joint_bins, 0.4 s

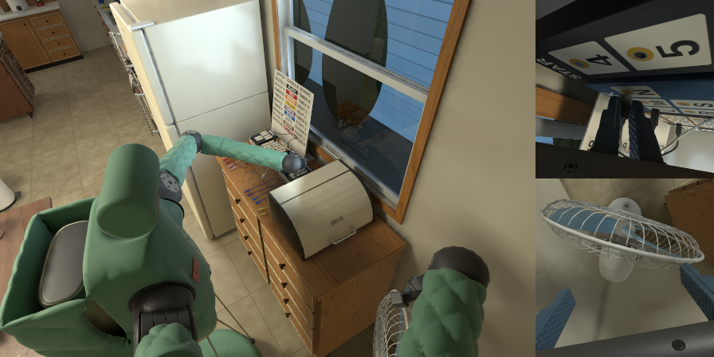R joints -18 125 26 117 122 -78 38, 620 -396 428, 0 0 -100, 0 100 0, 110. L joints 32 70 -46 115 17 -96 100, 696 603 73, 37 70 -61, -88 47 1, 10. Torso joints 733. Base. Camera 279 -584 1142, 15 72 -68, 95 -29 -9

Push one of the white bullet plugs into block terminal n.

128 128 128 128 128 128 128 255 127 128 128 127 127 129 128 0 128 128 128 128
